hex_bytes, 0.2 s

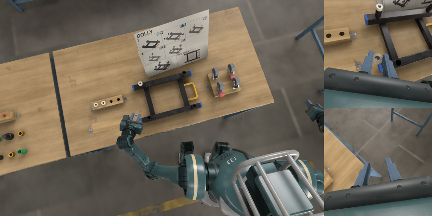R 768 930 184, 26 73 63, 93 0 -38, 38. L -146 1017 137, 12 72 68, 98 1 -19, 23. Base. Camera 1990, 0 98 17, 100 0 0

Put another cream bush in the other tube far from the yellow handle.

800800800800800800A6C7AF9C97397288008E8FED800800800
